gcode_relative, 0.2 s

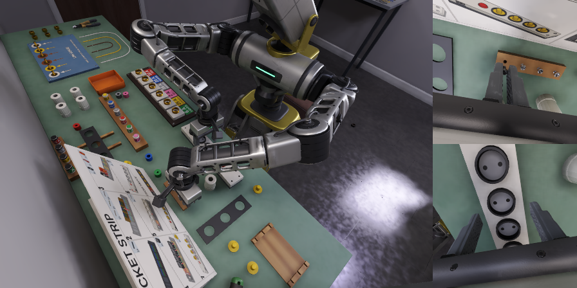R 321 -62 52, 0 1 -100, 98 -20 0, 70. L 535 39 51, 0 0 -100, -18 -98 0, 8. Base. Camera 720 251 696, -51 -34 -79, -64 76 9

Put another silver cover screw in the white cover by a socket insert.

T1 G91 G1 X23.1 Y1.1 Z26.7 A0.0 B-0.1 C8.4 S30.3
T2 G91 G1 X-14.9 Y6.0 Z32.7 A0.0 B-0.1 C4.6 S0.0
